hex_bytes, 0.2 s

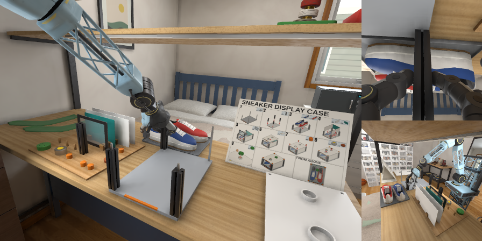R -60 315 787, 23 74 64, -92 -4 38, 19, tips 0 -22 175, 30 94 176, 0 20 177, -30 95 177. Base. Camera 421, 2 31 95, 100 -6 0

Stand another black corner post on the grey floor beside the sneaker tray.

8087FE813800800800F90800800800800800800800800800800800800800800800
